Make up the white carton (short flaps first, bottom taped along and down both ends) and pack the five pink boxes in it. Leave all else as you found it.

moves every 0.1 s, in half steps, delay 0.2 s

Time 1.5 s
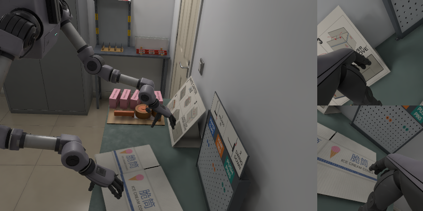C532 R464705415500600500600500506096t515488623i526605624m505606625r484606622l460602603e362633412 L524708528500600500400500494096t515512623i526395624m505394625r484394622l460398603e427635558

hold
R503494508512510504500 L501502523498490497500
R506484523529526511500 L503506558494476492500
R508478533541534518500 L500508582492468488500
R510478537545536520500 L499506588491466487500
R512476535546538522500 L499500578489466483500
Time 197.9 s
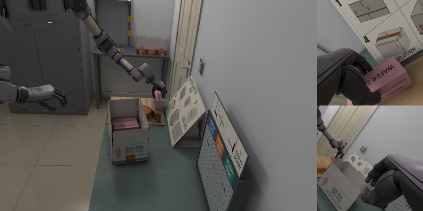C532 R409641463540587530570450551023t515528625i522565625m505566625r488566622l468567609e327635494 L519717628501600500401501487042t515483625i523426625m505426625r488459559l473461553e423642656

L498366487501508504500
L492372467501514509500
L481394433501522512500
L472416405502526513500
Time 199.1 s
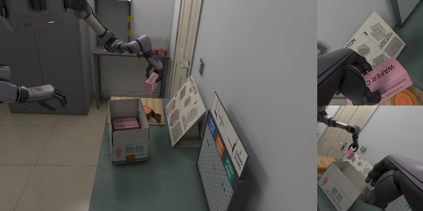C532 R409641464540587530570450551023t515528625i522565625m505566625r488566622l468567609e327635494 L505664584486599504406486532042t515483625i523426625m505426625r488458558l472461552e435639646

L460498370496542501500
L460502370494544499500
L461502374492544496500
L459502371493546493500
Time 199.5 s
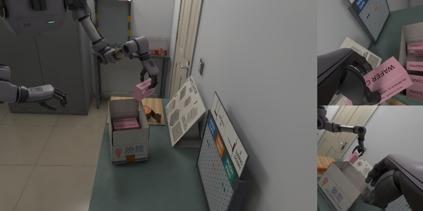C532 R409641464540587530570450551023t515528625i522565625m505566625r488566622l468567609e327635494 L498660560486599506419485556042t515483625i523426625m505426625r488458558l472461552e429646614

L459502371492548491500
L459502371492548491500
L458502374491548490500
L461502382489546488500
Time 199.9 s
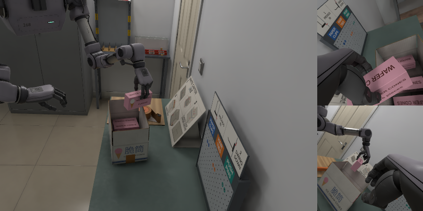C532 R409641463540587530570450551023t515528625i522565625m505566625r488566622l468567609e327635494 L488661528492600505446491583042t515483625i523426625m505426625r488458558l472461552e422643591

L476502429493528490500
L492502474
L501502502
hold
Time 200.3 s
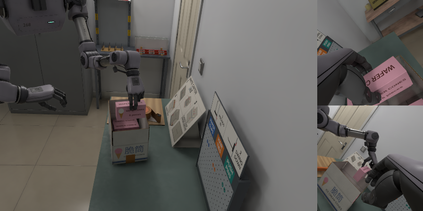C532 R409641463540587530570450551023t515528625i522565625m505566625r488566622l468567609e327635494 L481661505501600501473500596042t515483625i523426625m505426626r488458558l472461552e417637576

hold
hold
L500542500
L500586500
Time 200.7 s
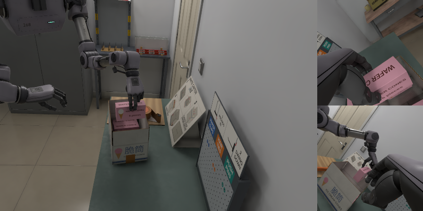C532 R409641464540587530570450551023t515528625i522565625m505566625r488566622l468567609e327635494 L481661505501600500473500596042t515483625i523426625m505426625r488458558l472461552e417637576

L497606502
L497602499
L497600499
L498596501
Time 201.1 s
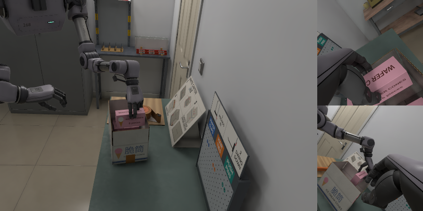C532 R409641464540587530570450551023t515528625i522565625m505566625r488566622l468567609e327635494 L481673505501600501473500596042t515483625i523426625m505426625r488458558l472461552e415639579

L500590500
L500582500
L500578500
L501570504
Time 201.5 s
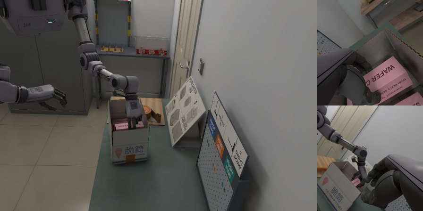C532 R409641464540587530570450551023t515528625i522565625m505566625r488566622l468567609e327635494 L480696505500600501473500596042t515483625i523426625m505426625r488458558l472461552e415640581

L498546518
L492516532
L488504539
L491502537
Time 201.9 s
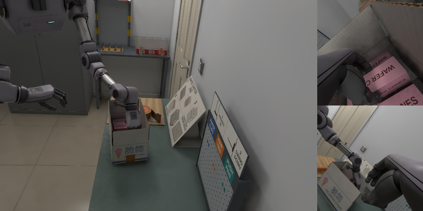C532 R409641463540587530570450551023t515528625i522565625m505566625r488566622l468567609e327635494 L480710506501600500473500596042t515483625i523426625m505426625r488458558l472461552e417640581

L495502525
hold
L502498489
L506500477
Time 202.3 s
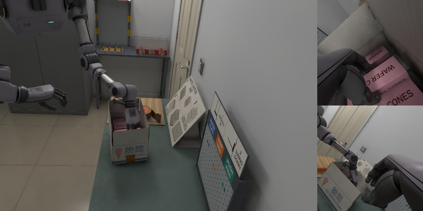C532 R409641464540587530570450551023t515528625i522565625m505566625r488566622l468567609e327635494 L478711513501600500473500596042t515483625i523426625m505426625r488458558l472461552e414645587

L507500471
L506500474
L503500483
hold
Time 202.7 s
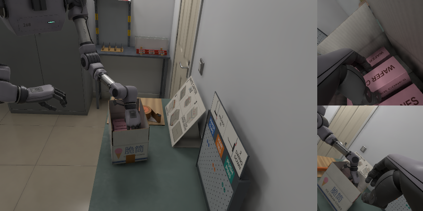C532 R409641464540587530570450551023t515528625i522565625m505566625r488566622l468567609e327635494 L479711510501600500473500596042t515483625i523426625m505426625r488458558l472461552e416642584

hold
hold
L500512500
L499526498
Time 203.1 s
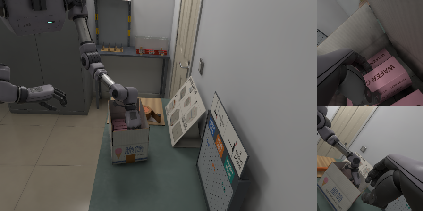C532 R409641464540587530570450551023t515528625i522565625m505566625r488566622l468567609e327635494 L480711508501600500473500596042t515483625i523426625m505426625r488458558l472461552e417641582

L499530498
L501528497
L500518500
Lm500501500r500499499
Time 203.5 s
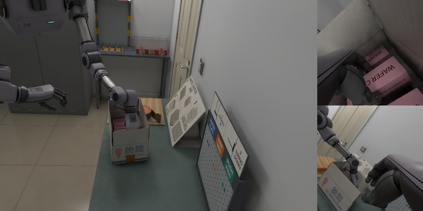C532 R409641464540587530570450551023t515528625i522565625m505566625r488566622l468567609e327635494 L479716507501600500473500596042t515484625i523426625m505426625r488458558l472461552e418639581

hold
hold
Lt500494499i500502500
Lt500498500i500501500m499500500
Lt500501500i500499500
